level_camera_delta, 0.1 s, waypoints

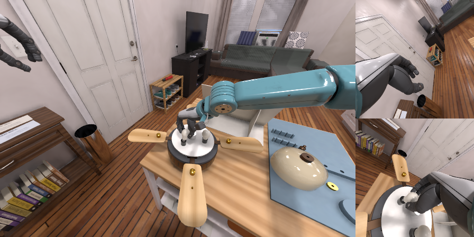R 32 350 340, -4 100 -3, -66 0 75, 28, tips 15 25 124, 21 67 125, 4 68 125. L -388 79 334, -1 94 34, 5 34 -94, 26, tips 15 -26 124, 21 -68 125, 5 -68 125. Base. Head 0 39. Camera 545, 0 63 78, 100 0 0

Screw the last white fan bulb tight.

R498498498508500492486t501514497i500491497m500496499 L500501500499500500499t500500500i500499500m500501500 B500500500 E496505
